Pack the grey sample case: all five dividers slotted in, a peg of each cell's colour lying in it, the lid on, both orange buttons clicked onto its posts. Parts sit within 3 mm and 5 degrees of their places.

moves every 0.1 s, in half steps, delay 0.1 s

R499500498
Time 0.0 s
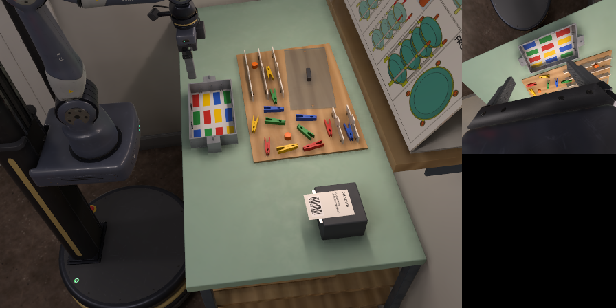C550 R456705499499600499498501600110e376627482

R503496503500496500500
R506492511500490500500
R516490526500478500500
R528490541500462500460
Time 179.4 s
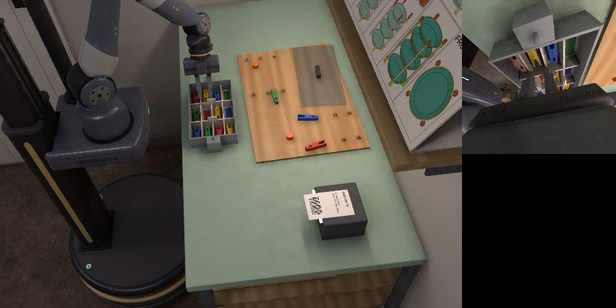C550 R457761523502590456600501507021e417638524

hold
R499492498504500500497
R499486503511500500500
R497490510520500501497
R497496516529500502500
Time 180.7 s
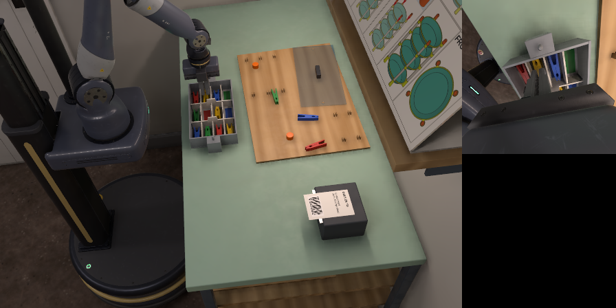C550 R456763531500600499600500507004e413634513

R497512499
R499508498
hold
hold
hold
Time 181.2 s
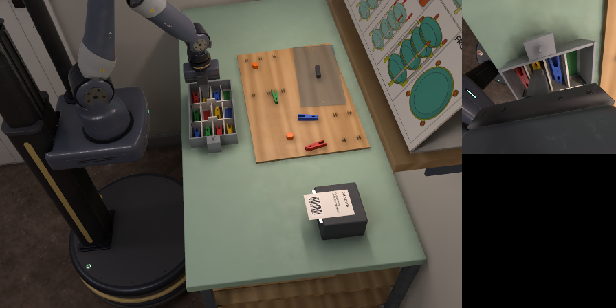C550 R456766531500600499600500507000e416635514

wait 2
R499504498
hold
R500504496
R500504494
hold
R499504492500500500500
R501504491
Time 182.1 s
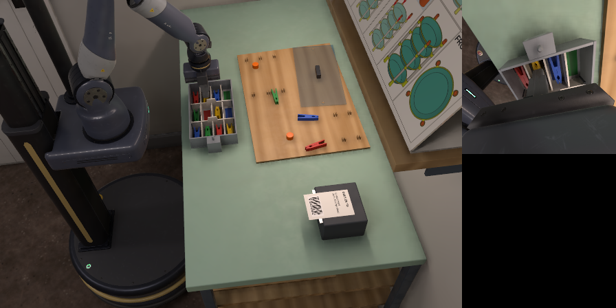C550 R456766531500600500600500507000e416635514

R500504489
hold
hold
hold
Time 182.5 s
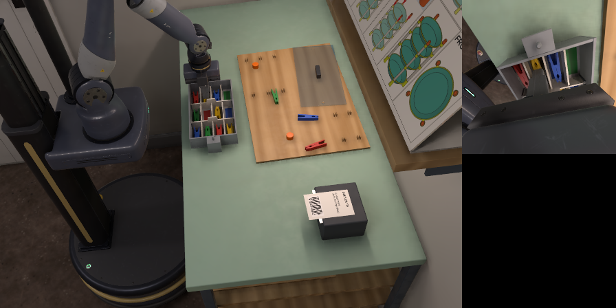C550 R456766530500600500600500507000e416635513

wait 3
R500498494
R500494494
R499484498
R499474498
R500464489
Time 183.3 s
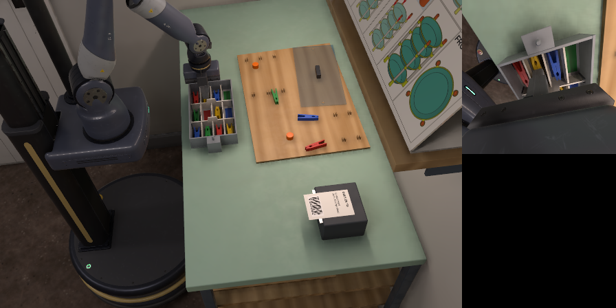C550 R456765529500600500600500507000e414634513

R501460480
R501468480
R500482483
R498492490
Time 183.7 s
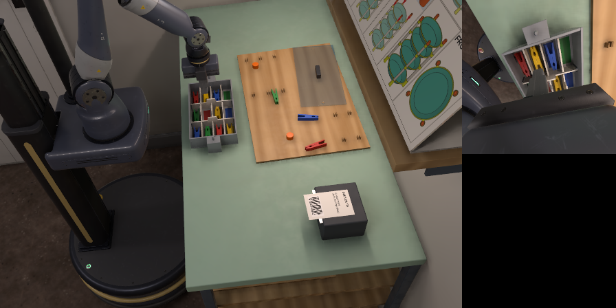C550 R456757526500600500600500507000e408631509

hold
hold
hold
hold
hold
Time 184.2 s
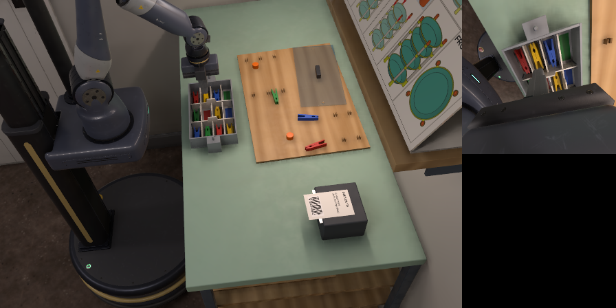C550 R456756525500600499600500507000e407631508

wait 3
R509494497500494500500
R523490492500490500500
R546490485500482500500
R565490480500472500517
R575494479500466500500
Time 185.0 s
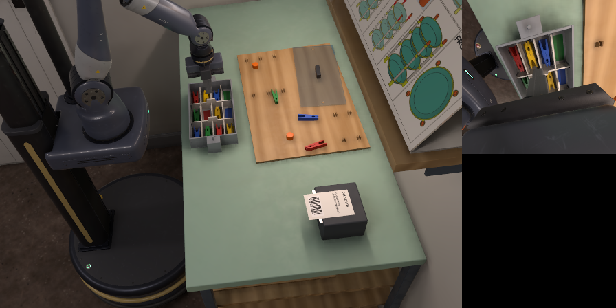C550 R462755523500600499599500515000e409632508

R576496476500466500500
R578498475499466498500
R579498477499464498500
R581498477500464500500
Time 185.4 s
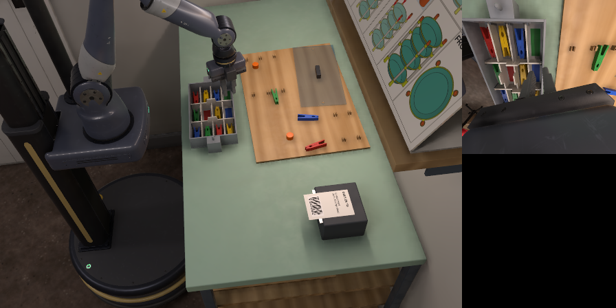C550 R479754519500600500592500540017e419636507

R578498475500466500500
R578500475501466497500
R577500478501464497500
R577498478499464498500
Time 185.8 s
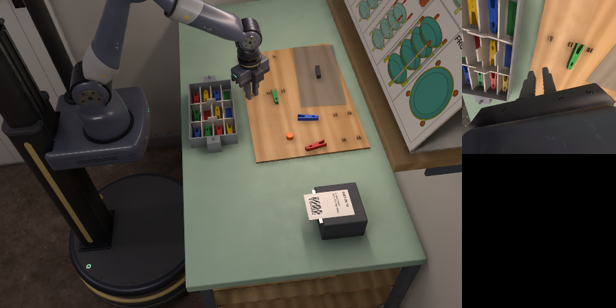C550 R497754514500600500578500563017e431642505

R576498476499466498500
R580500475499466498500
R580500475500464500500
R577498478500464500500
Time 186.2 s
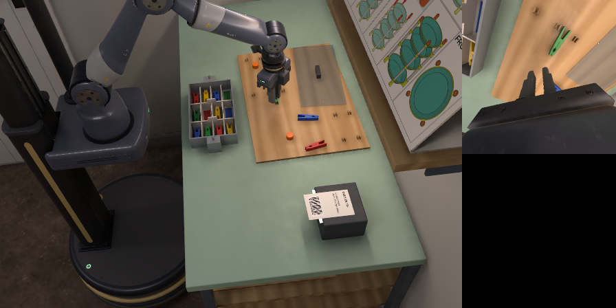C550 R514754508500600500558500581017e442651503

R579498477499466498500
R579502477499466498500
R576506476499464498500
R573514478499466498500
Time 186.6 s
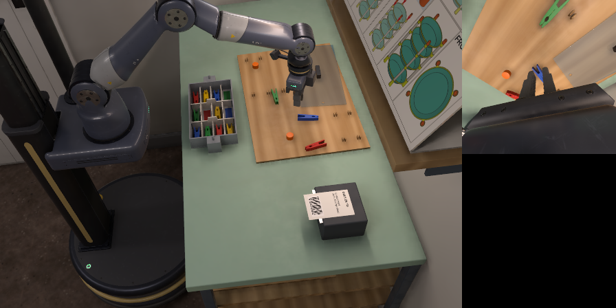C550 R532754504499600500534500594017e453664501

R565520480499470498500
R545524488500480500500
R523522494502490499500
R508512497
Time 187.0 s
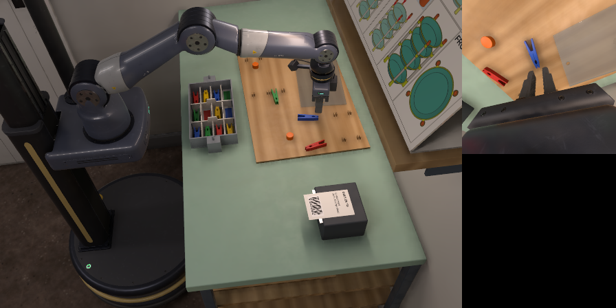C550 R545759500499600500513500599017e463680499

R499504498499500498500
hold
hold
hold
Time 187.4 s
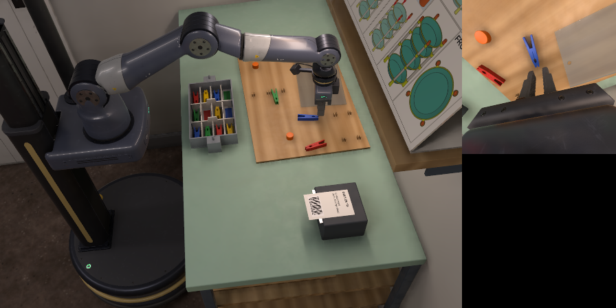C550 R546761499500600500512500599017e464682499

hold
hold
R497496499
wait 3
R497506499
R497514497
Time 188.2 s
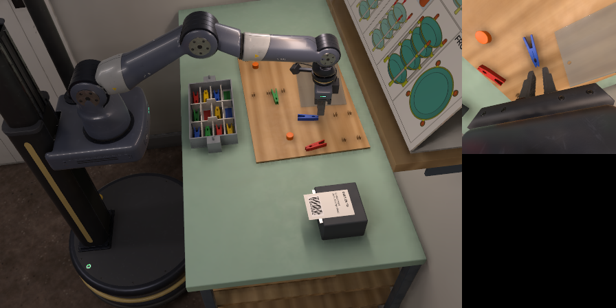C550 R546760499500600500512500599017e464682499

R498524494
R499530496
R497526499
R498516501
